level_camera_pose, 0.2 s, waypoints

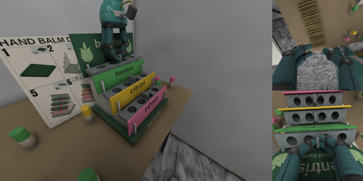R -66 77 341, -2 100 -2, -62 -3 -78, 2, tips 0 -10 145, 12 9 147, -12 9 147. L -427 -50 -148, -1 100 -1, 85 1 52, 26, tips 0 22 145, 12 -21 146, -12 -21 147. Base. Head -30 33. Camera 291, 0 55 84, 100 0 0
R483519335498600498438497422002t500500500i500500500m500500500 L393487213499600499585501552026t500500500i500500500m500500500 B500500500 E500500

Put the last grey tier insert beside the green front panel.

R484523336498600497438496422000t500519490i500484492m500482491 Lm500499500 E503500
